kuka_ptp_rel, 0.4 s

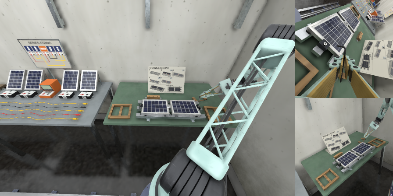R joints 85 59 80 43 77 -12, 329 -765 956, 63 45 -63, 77 -28 57, 5. Torso joints 166. Base. Camera 46 156 1605, 59 -49 -64, -64 -77 0

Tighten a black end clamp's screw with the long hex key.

PTP_REL {A1 -0.57, A2 2.61, A3 -4.81, A4 -3.00, A5 8.81, A6 -30.63}
GRIP(0.3)
